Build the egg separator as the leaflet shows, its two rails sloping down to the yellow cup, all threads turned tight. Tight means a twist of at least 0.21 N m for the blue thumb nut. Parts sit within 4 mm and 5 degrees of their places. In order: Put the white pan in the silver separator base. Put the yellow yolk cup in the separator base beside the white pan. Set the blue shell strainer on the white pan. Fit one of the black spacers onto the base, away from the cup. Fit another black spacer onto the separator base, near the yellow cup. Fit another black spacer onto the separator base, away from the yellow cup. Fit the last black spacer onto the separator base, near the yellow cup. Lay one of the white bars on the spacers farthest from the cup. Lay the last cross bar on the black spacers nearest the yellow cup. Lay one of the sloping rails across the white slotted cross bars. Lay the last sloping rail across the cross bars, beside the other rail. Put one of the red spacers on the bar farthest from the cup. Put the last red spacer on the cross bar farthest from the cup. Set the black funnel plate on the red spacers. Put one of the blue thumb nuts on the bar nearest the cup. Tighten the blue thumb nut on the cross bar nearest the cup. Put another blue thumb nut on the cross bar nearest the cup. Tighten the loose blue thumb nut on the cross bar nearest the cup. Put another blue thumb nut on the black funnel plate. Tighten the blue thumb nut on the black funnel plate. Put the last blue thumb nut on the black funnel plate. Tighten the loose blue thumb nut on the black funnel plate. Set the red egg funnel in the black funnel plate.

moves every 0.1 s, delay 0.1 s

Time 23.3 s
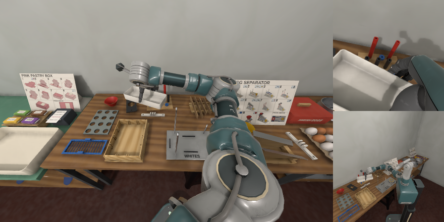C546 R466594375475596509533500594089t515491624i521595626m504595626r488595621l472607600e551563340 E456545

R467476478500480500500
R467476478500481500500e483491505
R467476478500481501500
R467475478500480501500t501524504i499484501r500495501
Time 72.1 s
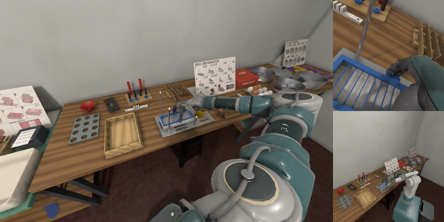C545 R514639377478597493465499594087t514495625i523597626m506597626r490543556l478542551e594560310 E465545

Rt500499500i500500499m499500500
Ri500501500m500501500
Rt500499500i500502500m500502500
Ri500502501m500502500
Rt500499500i500503500m500503500
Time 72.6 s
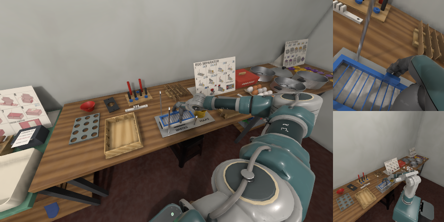C545 R514639377478597493465499594093t514491624i524599626m506599626r490543556l478542551e594560310 E465545

Rt501497499i500505499m500506500r500499504l500499501
Rm500506500l501498505
R500499498i500503499r501497504l500499504
Rr500499505l500499503
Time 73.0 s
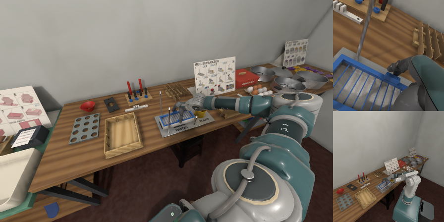C545 R514639377478597493465499594096t515489623i524604625m506605626r490542560l478540554e594560310 E465545

Rt500499500r500499505l500500502
Rr500501503
Rm500500499r500500502l501500502
hold
Rl500500502
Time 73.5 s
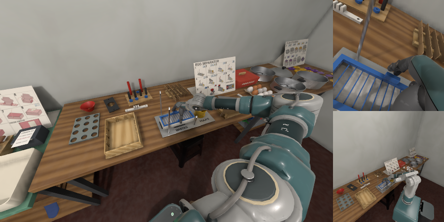C545 R514639377478597493465499594096t515488623i524605624m506606625r490540566l479539558e594560310 E465545

Rl500500502
R499498498
R499496498
R499486499
R500472499
R500461499500500500500
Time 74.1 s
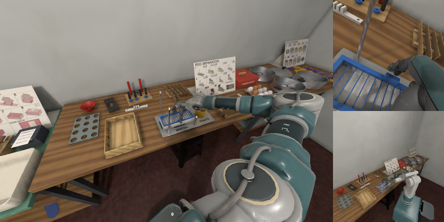C545 R514638376478597492465499594096t515488623i524605624m506606625r490540566l478539559e594560309 E465545

R499458498
R499468498
R499484498
hold
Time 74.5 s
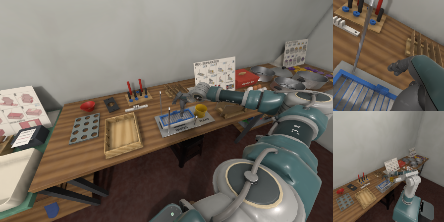C545 R514623377478597493465499594096t515488623i524605624m506606625r490540566l478539559e597557307 E465545

hold
hold
hold
Ri498501500m500492501
Ri496501500m499470494
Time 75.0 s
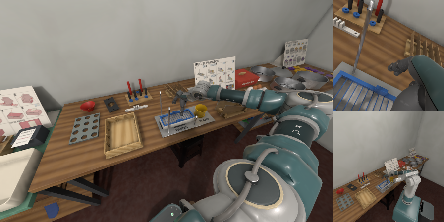C545 R514622377478597492465499594096t515488623i524605624m506606625r490540566l478539559e597557306 E465545

Ri493500499m499448474
Ri494500499m500450453
Rm501472458
Rm501492478
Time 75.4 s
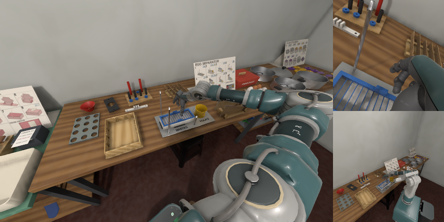C545 R514622377478597492465499594075t515488623i517605624m505552598r490540566l478539559e597557306 E465545

Rm501499493
hold
R499497499t500502501i499493502
R494481500t500507501i499485502
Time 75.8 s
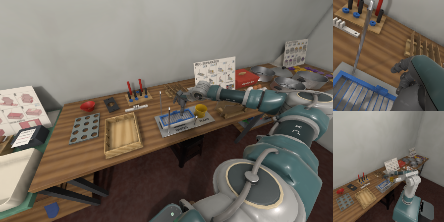C545 R514622377478597492465499594072t515488623i516605623m506544575r490540566l478539559e597557306 E465545

R488461502500500501500t500512501i500483501
R484449503t500513501i500488500
R483447503i500489500
R483448503i500487500
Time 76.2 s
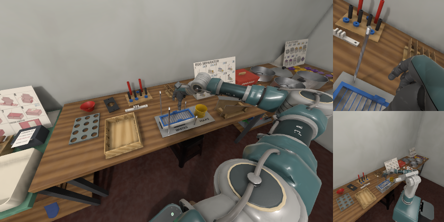C545 R511610378477597493465499594051t515499626i515587625m507544575r490540566l478539559e596556308 E465545

R482448504499501501500t500503498i500488500
R478451505t500508499i500495500
R472455507t500511500i500497500
R463466510500500501500t500512500e470500529
